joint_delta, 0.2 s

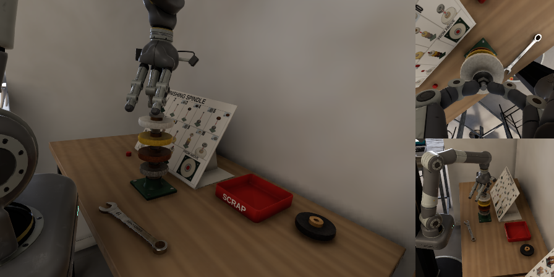R joints -48 7 2 105 -26 86 143, 355 337 251, -3 -6 -100, -48 -88 7, 12, tips 0 -21 157, 30 122 159, 0 14 160, -30 123 158. Torso joints 630. Camera 199 -324 374, 42 86 -28, 91 -41 11

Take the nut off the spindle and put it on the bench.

R506498509502492497388488t500503499i500492506m500495498r500495505
